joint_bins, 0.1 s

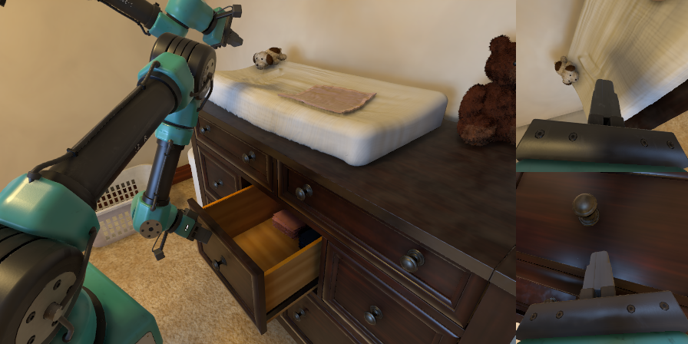R joints -24 78 131 -118 70 -20, 452 -15 187, 54 -45 -71, 26 89 -37, 0. L joints -9 35 97 -124 8 30, 800 106 665, 79 -21 -57, -60 -13 -79, 0. Camera 25 -558 805, 67 53 -52, 59 -80 -5

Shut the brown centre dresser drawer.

136 128 121 120 134 122 0 128 128 128 128 128 128 0
